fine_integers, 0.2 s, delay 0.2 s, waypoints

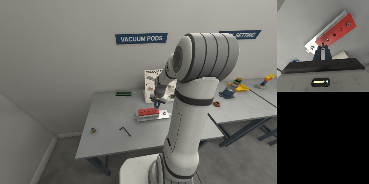R 455 -67 124, 0 0 -100, 58 82 0, 11. Base. Camera 6 138 691, 74 -11 -67, -15 -99 0
45453,-6747,12410,-9541,-29910,25,1147,0,0,0

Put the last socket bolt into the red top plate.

45453,-6747,12010,-9716,-29849,-63,0,1,5,4
